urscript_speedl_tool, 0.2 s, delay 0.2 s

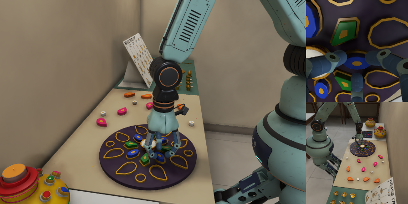R 36 407 511, 0 100 0, 15 0 -99, 30, tips 0 -24 146, 18 11 146, -21 12 147. Base. Camera 1209, 1 43 91, 100 -3 0

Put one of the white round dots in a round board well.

speedl(in_tool([0.130, -0.163, -0.054, 0.00, -0.01, 0.20]), a=5)
rq_move(196)
set_thumb([0.000, -0.005, 0.002])
set_index([0.000, 0.000, 0.000])
set_middle([0.000, 0.000, 0.000])
set_base([0.000, 0.000, 0.00])
